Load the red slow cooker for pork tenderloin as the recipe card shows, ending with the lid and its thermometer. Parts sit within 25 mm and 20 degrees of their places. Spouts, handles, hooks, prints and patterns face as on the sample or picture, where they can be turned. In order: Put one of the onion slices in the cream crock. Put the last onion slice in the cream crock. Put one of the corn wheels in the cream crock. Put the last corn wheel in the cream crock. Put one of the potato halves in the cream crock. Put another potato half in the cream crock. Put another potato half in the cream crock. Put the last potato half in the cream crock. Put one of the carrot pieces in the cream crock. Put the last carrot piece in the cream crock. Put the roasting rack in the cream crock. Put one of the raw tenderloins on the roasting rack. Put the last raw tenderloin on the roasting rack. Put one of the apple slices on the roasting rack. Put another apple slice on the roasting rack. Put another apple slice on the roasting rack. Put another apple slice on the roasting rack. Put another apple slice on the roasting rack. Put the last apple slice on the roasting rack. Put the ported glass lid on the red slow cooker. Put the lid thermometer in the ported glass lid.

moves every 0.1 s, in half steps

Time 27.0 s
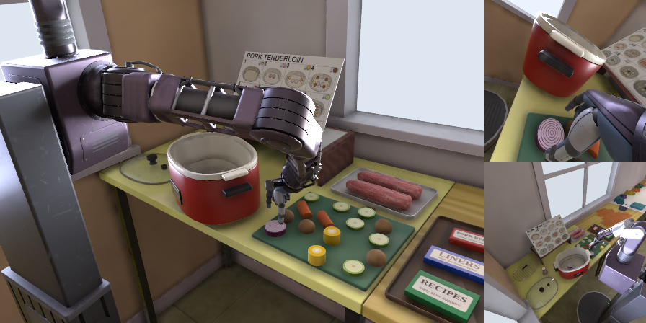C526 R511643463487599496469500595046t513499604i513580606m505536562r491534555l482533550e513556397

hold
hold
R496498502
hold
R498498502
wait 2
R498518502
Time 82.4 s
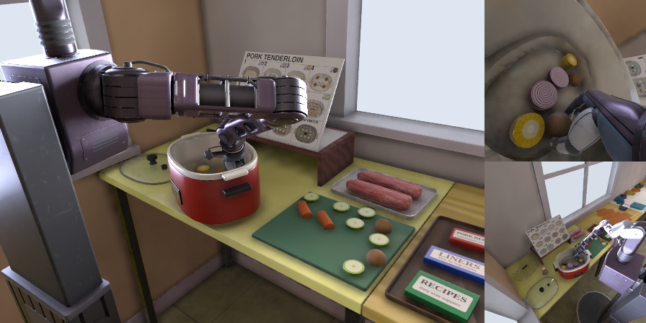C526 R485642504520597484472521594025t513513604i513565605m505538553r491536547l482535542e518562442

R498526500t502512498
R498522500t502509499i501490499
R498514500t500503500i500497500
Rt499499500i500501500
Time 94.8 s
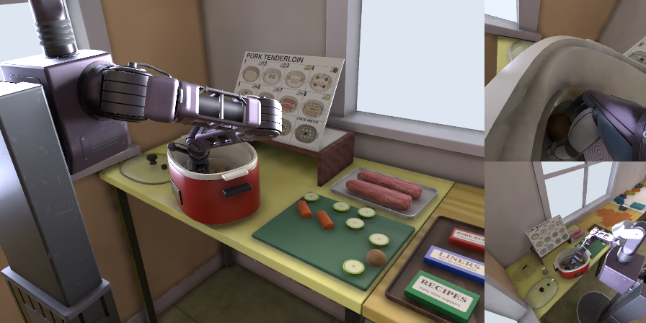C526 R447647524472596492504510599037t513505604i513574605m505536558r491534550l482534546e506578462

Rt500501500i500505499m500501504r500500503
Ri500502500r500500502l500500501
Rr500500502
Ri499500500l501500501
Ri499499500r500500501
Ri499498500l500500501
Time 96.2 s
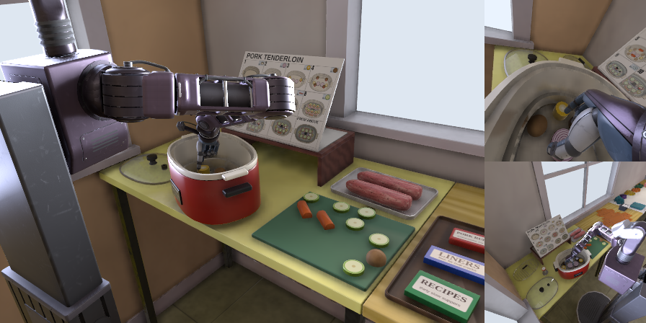C526 R459629521472596492504510599036t513506604i513573605m505537562r491533556l481533549e513564457

R586426481
R590430481
R592434480
R598440478
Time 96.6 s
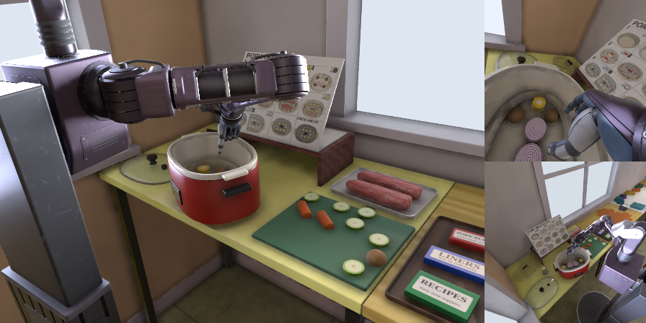C526 R477615518472596492504510599036t513506604i513573605m505537562r491533556l481533549e518550444

R599450471500502500500
R602462465500504500500
R603476457500506500500
R603492451500508500500e499500428
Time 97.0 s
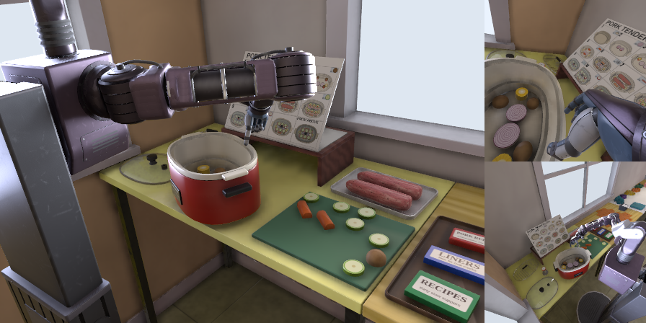C526 R498609510472596493508509599036t513506604i513573605m505537562r491533556l481533549e520546429

R600504445500510500500e496502434
R597516441500512500500
R595526438500514500500
R591536436500514498500
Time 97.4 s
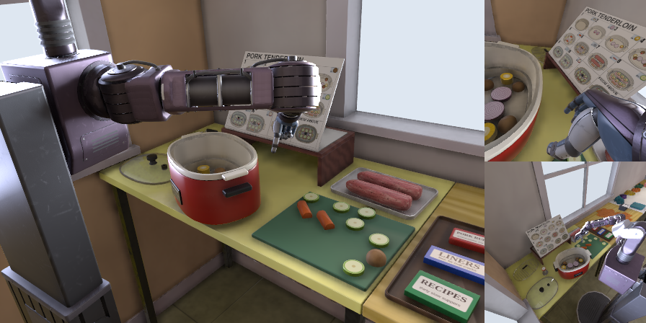C526 R518613499471596496516509598036t513506604i513573605m505537562r491533556l481533549e519548416

R589544434500514498500
R583548435502516498500
R578552434502516500500
R576556434502516498500
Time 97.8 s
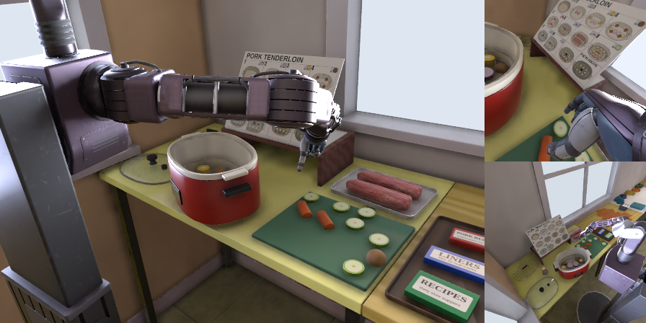C526 R534622486471596500526508596036t513506604i513573605m505537562r491533556l481533549e517552408

R574560432500516498500
R574560432500518498500
R572560430502518500500
R570558429502518498500
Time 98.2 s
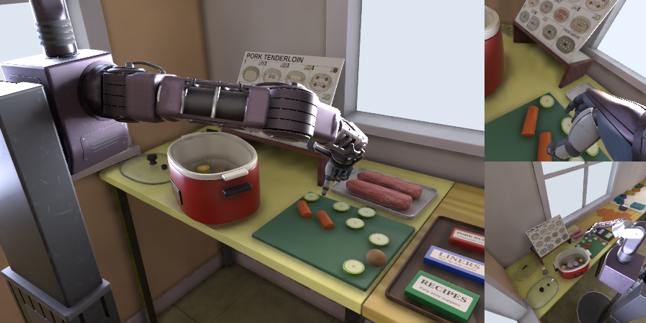C526 R549634472471596504537507592036t513506604i513573605m505537562r491533556l481533549e516557406

R569556427502520498500
R569550423502522498500
R566546419502522498500
R560538414502524498500e490544501
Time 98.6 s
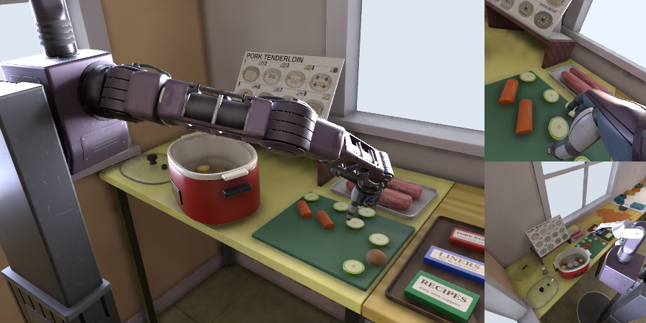C526 R563644457473596509550506586036t513506604i513573605m505537562r491533556l481533549e515564407

R551528407502526498500e487542492
R534508405500526498500e484522470
R515486411500526498500e483490448
R500474419500524498500e482466438
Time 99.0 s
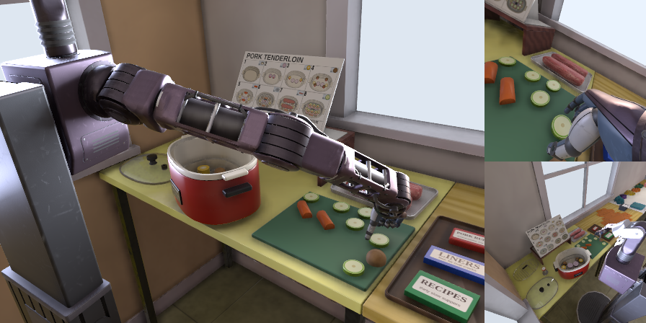C526 R570645439476596515565505576036t513506604i513573605m505537562r491533556l481533549e513568402

R491472431502522498500e483460442
R488478439502520498500e484464452
R491490457500514498500e488482467
R493504473500508500500e490502483
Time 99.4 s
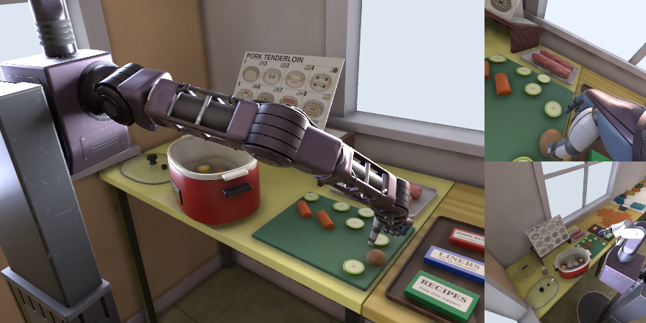C526 R568642428479596518574503568036t513506604i513573605m505537562r491533556l481533549e510560392

R494510487500504500500
R497508492
R498504498500502500500
hold
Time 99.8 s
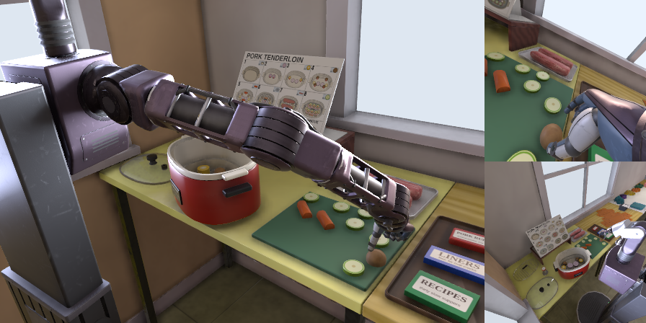C526 R568643427479596519575503566036t513506604i513573605m505537562r491533556l481533549e509562391

hold
hold
R496516500
R494534501
R494546501e493558511
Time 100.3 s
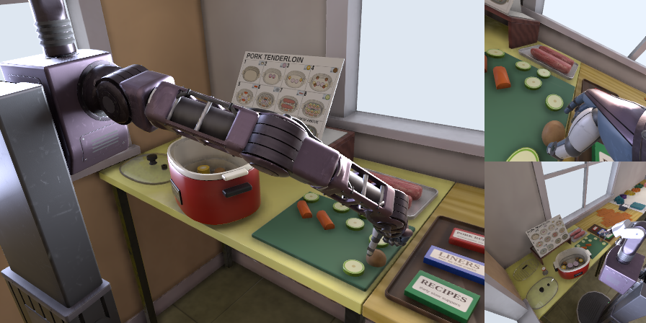C526 R568648427479596519575503566036t513506604i513573605m505537562r491533556l481533549e509565392

R496542502l501499501e489560511
R496538500t500505500i500495500r500500499l501499500e490556513
R498530500t500502500i500498500r500501500l501500500e492546515
R498520500t500504500i500496500r500500499
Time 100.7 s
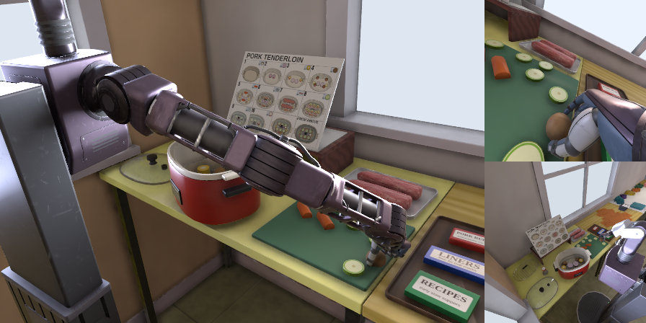C526 R568655427479596519575503566032t513509604i513570605m505537562r491534555l482533550e507574394

Rt500499500i500501500r500500501
Rt500504500i500495500
Rt500504500
Rt500505500
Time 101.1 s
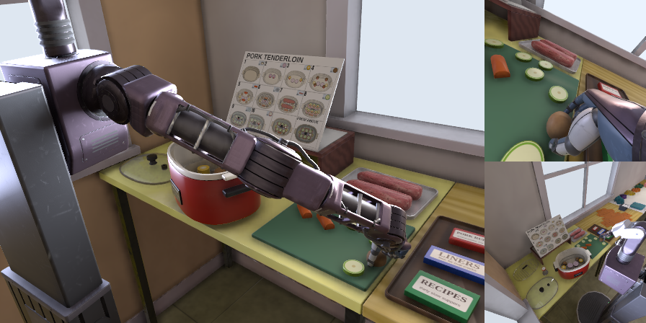C526 R568655427480596519575503566028t513512604i513568606m505537562r491534556l482533550e506576394

Rt500504500i500495500r500500499
Rt500500499i500499500
Rt500504499i500495499
Rt501509499i501490499m500500497r500500498l500500498
Rt501512499i501487498r500500497
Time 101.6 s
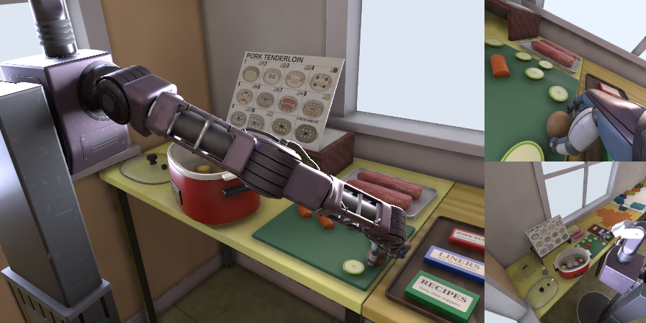C526 R568655427480596519575503566026t513513604i513567605m505537562r491534555l482533549e506576394

hold
Ri501487498m500500497r500500498l501500498
Rt501511498r500500498
Rm500500497r500500498l501500498
Rm500500497r500500498l500500498
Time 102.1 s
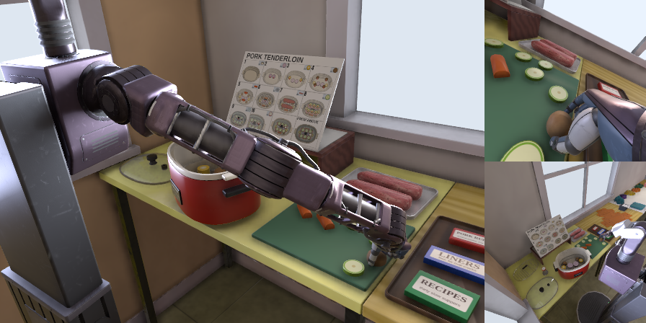C526 R568655427480596519575503566025t513514604i513566605m505537557r492533551l483533546e506576394

hold
R495488505498496500500m500500498r500500498l500500498
R492470513498492500500
R484448534498478500500m500501498r500501498l500501499e506468487
